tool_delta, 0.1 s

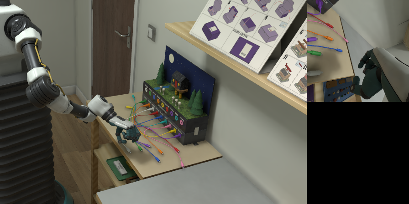R -27 977 1412, 24 90 -37, 95 -30 -12, 12, tips 17 28 107, 18 66 108, 7 43 74, -10 40 66, -21 39 59. Base. Camera 1067, 4 47 88, 100 -8 0

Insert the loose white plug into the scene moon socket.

R505499499500500498501t500499500i500500500m500500500r500500500l500500500
